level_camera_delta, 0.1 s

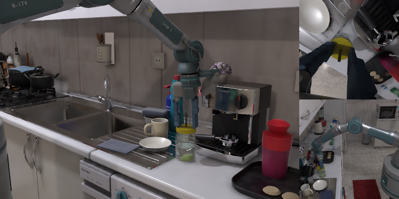R 149 307 1009, 9 100 -1, 96 -9 -26, 42. Camera 439, 0 21 98, 100 0 0

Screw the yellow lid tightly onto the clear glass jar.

R495531494497513497501
